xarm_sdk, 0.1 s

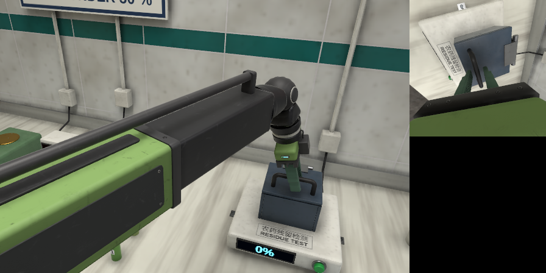R 343 -773 185, -5 -34 -94, 69 -69 21, 32. Camera -127 -260 651, 78 -41 -47, -45 -89 3
arm.set_servo_cartesian([342.5, -772.6, 185.4, 167.5, 15.6, 41.4])
arm.set_gripper_position(247)

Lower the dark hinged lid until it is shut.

arm.set_servo_cartesian([341.6, -772.0, 186.2, 167.4, 16.1, 41.4])
arm.set_gripper_position(347)
